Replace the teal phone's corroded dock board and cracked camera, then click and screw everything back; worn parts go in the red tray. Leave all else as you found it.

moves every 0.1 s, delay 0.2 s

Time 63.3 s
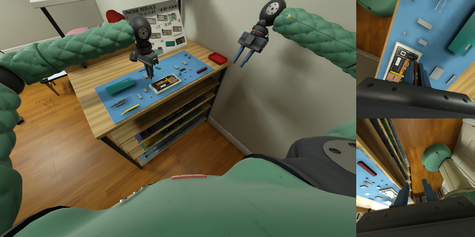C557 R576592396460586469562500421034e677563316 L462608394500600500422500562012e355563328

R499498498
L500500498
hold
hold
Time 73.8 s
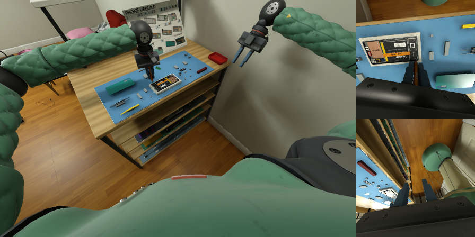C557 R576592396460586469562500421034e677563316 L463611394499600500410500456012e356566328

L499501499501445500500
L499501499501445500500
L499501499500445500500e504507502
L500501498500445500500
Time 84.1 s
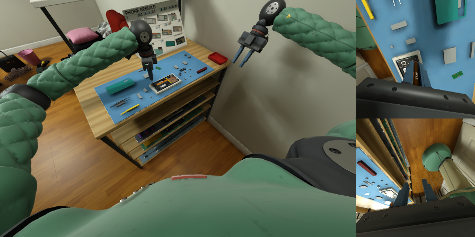C557 R576592396460586469562500421034e677563316 L463610394500600500492500600012e360584326

L499499499499554500500
L500498499500555500500e502490504
L500499499500556500500
L499498498500554500500
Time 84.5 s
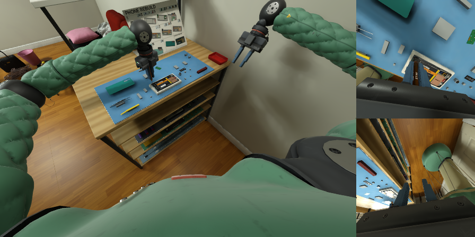C557 R576592396460586469562500421034e677563316 L463610394500600500566500575012e359580327

L499498499500554500500
L499498499500555500500e501490503
L499499499500555500500
L499498499500555500500
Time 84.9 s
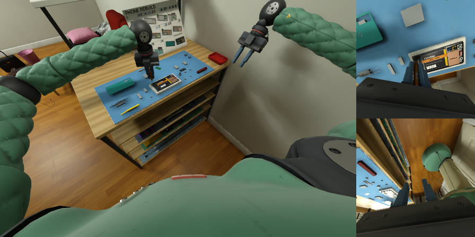C557 R576592396460586469562500421034e677563316 L463610394500600500600500502012e358576327

L499499499500555500500
L499499499500554500500
L500499499500555500500e502493503
L500498498500554500500
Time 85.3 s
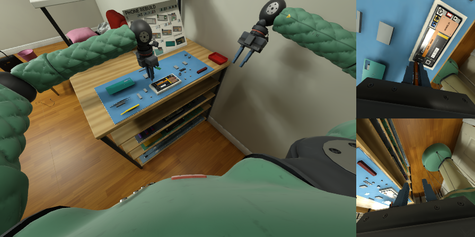C557 R576592396460586469562500421034e677563316 L463610394500600500569500427012e357572327

L499498498500554500500
L499498499501555500500
L500498499501555500500e503496503
L500498499500555500500
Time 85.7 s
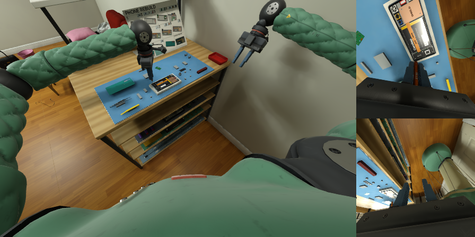C557 R576592396460586469562500421034e677563316 L463610394500600500493500400012e356569327

L500499499500554500500
L499499499500554500500e503495503
L499499499500556500500
L499498499500555500500
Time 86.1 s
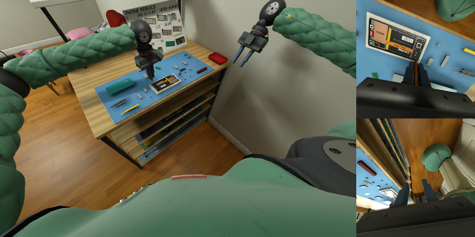C557 R576592396460586469562500421034e677563316 L463610394500600500423500437012e356567327

L500499498500555500500
L500498498500555500500e503496503
L500498499500555500500
L499498499500551500500
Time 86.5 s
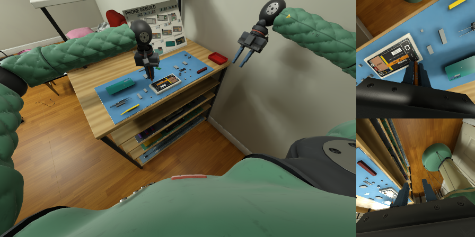C557 R576592396460586469562500421034e677563316 L463610394500600500401500515012e356565327

L499498499500535500500
L499498499500517500500
L499499499500507500500
hold
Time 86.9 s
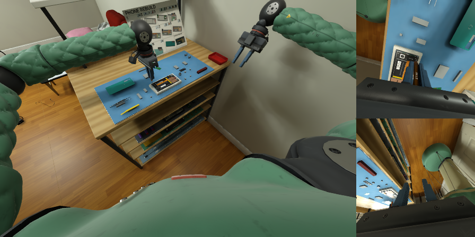C557 R576592396460586469562500421034e677563316 L463610394500600500434500575012e355563327

hold
hold
L500499498500499499500
L500501498500494499500
L499501499501476500500e504501503
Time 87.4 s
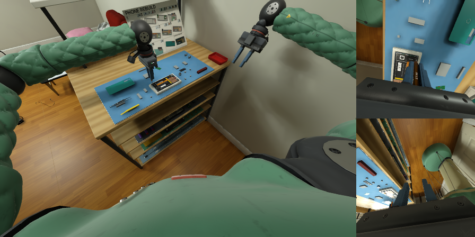C557 R576592396460586469562500421034e677563316 L463610394500600500439500579012e356563327

L499500499501456500500
L499500499500447500500
L499500499500444500500
L500500499500444500500e505507503
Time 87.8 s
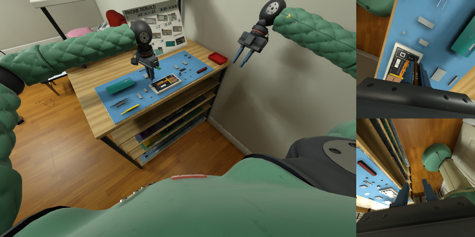C557 R576592396460586469562500421034e677563316 L463611394500600501416500554012e355563327

L500500499500443500500
L500500499500445500500
L499500498500446500500e505507503
L499500499501445500500
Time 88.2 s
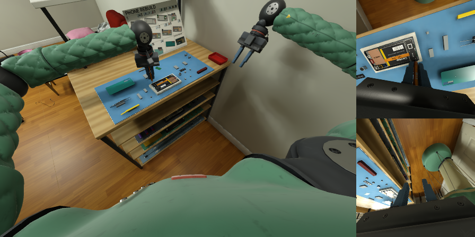C557 R576592396460586469562500421034e677563316 L463611394500600500404500473012e356566327

L499500499500444500500
L499500499500445500500e504508502
L500500498501445500500
L500500498501446500500
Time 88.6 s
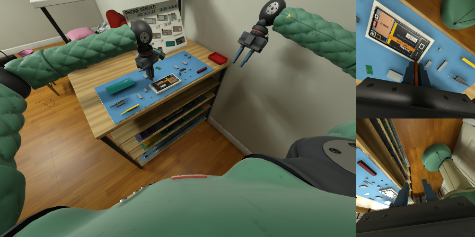C557 R576592396460586469562500421034e677563316 L463611394499600500454500411012e356568327

L500500499500445499500e506509503
L499500499500445499500
L499500499500445500500
L499500498500444500500e505510502
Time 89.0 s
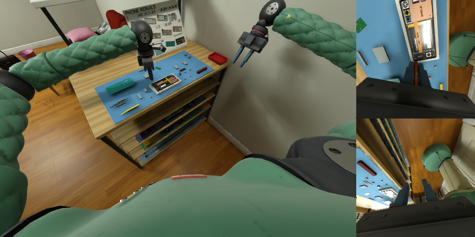C557 R576592396460586469562500421034e677563316 L463611394499600500533501406012e357571327

L500500499500445499500
L499500499501444499500
L499500499501445500500e505508502
L499500499500445500500
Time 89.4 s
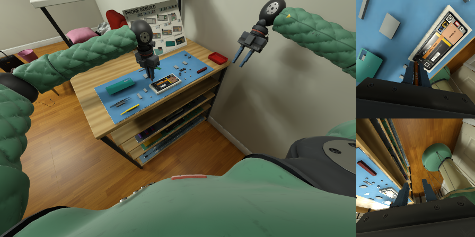C557 R576592396460586469562500421034e677563316 L463611394499600500592501461012e357574327

L499500499500445500500
L499500498501446500500
L499500498501444500500e505511501
L500500499500444499500
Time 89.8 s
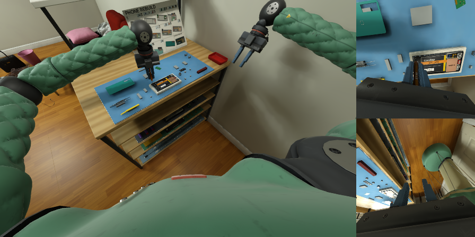C557 R576592396460586469562500421034e677563316 L463611394499600499591501541012e358578327

L500500499500445499500
L500500499500445500500e506512501
L500500498500448500500
L500500498500462500500e502498502
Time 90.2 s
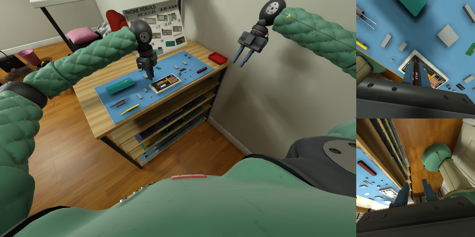C557 R576592396460586469562500421034e677563316 L463611394500600500530500595012e359582327

L500500498500477500500e498486503
L499500499500490500500
L499500499500497500500
hold
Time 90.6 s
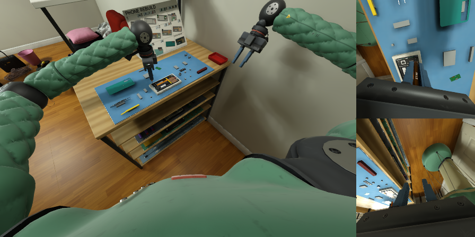C557 R576592396460586469562500421034e677563316 L463611394500600500473500596012e359581327

hold
L499499498500504500500
L499497498500511500500
L499497499500529500500e502494503
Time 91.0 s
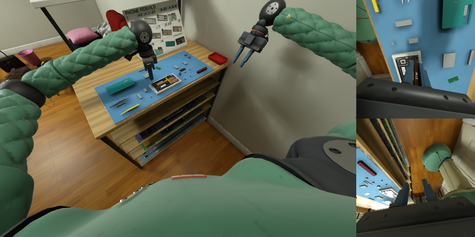C557 R576592396460586469562500421034e677563316 L463611394500600500470500595012e359580327

L499497499500546500500
L499498499500554500500
L500498499500554500500e501492503
L500498499500554500500
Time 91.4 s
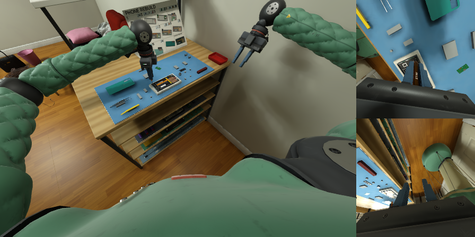C557 R576592396460586469562500421034e677563316 L463610394500600500511500599012e358578327

L499498498500556500500
L499499498500556500500
L499498499500555500500e502493503
L499498499499554500500
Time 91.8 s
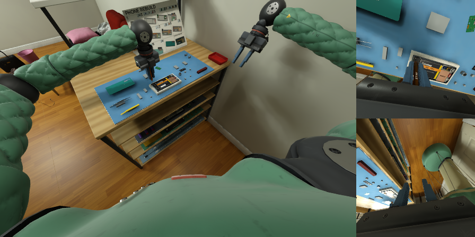C557 R576592396460586469562500421034e677563316 L463610394499600500580500559012e357574327

L499498499499555500500
L500499499500555500500e501495502
L500499499500556500500
L499498499500555500500
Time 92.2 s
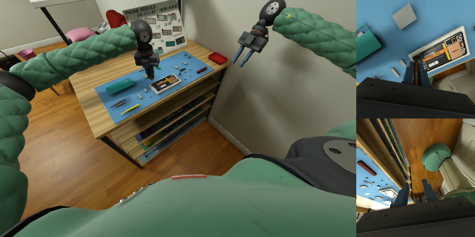C557 R576592396460586469562500421034e677563316 L463610394499600499598501482012e357571327

L499498499500554500500
L499498499500555500500e503496503
L500499499500556500500
L500499499500555500500e503496503
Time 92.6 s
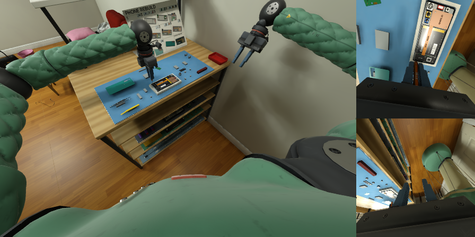C557 R576592396460586469562500421034e677563316 L463610394499600500553500415012e356569327

L499499498500554500500
L499498499500554500500
L500498499500556500500e503496503
L500498499500555500500
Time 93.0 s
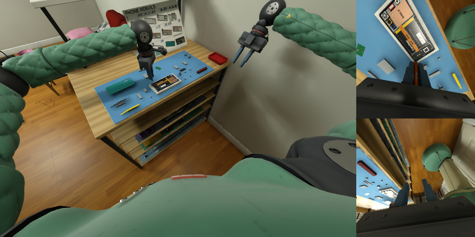C557 R576592396460586469562500421034e677563316 L463610394499600500473500404012e356566327

L499498498500554500500
L499499498500555500500e502497502
L500499499500555500500
L500498499500556500500
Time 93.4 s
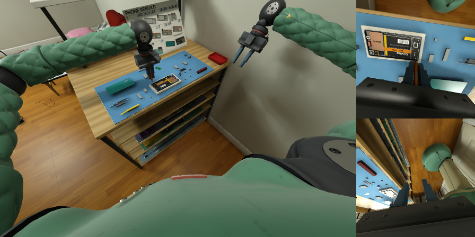C557 R576592396460586469562500421034e677563316 L463610394499600500411500455012e356564327

L499498499500554500500
L499498499500555500500e502497502
L499499499499552500500
L500499499499537500500
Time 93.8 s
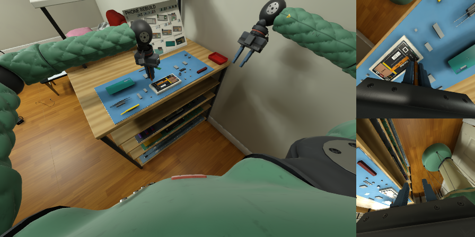C557 R576592396460586469562500421034e677563316 L463610394499600501406499535012e355562327

L500499499500519499500
hold
L499498498500501500500
L499499498
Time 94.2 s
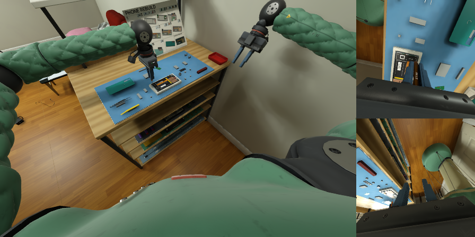C557 R576592396460586469562500421034e677563316 L463610394500600500439500579012e355561327

hold
hold
L499500499
L499501499500495500500
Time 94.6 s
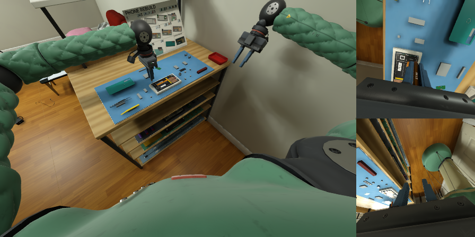C557 R576592396460586469562500421034e677563316 L463610394500600500440500580012e355561327

L499501499500476500500
L499501499501457500500e503504502
L499500499501449500500
L500501499500446500500
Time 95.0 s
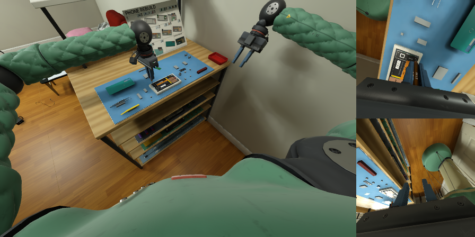C557 R576592396460586469562500421034e677563316 L463611394500600500422500563012e355562327

L500501499500446500500e504505503
L500500499500445500500
L500500499500446500500
L500500499501446500500
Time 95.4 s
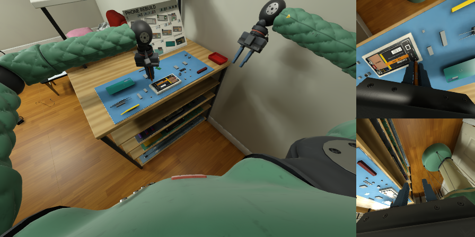C557 R576592396460586469562500421034e677563316 L463611394499600500401499488012e356563328

L500501499501446500500
L499501499501446499500e504507502
L499500499500446499500
L499501499500445500500
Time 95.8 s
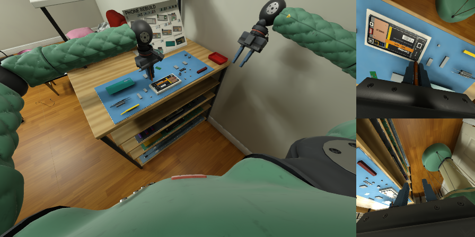C557 R576592396460586469562500421034e677563316 L463611394499600500439499421012e356565328

L500501499500446500500
L500501499501446500500e504507502
L500501499501446500500
L499501499501446500500
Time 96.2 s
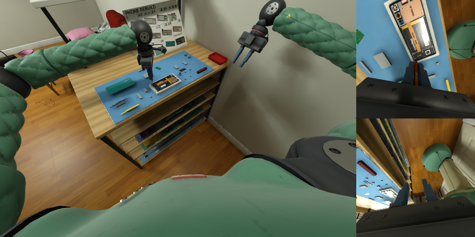C557 R576592396460586469562500421034e677563316 L463611394499600500516500401012e356568328

L499501499500446500500e504509502
L499501499500445499500
L499501499501446500500
L499501499501446500500e505508502
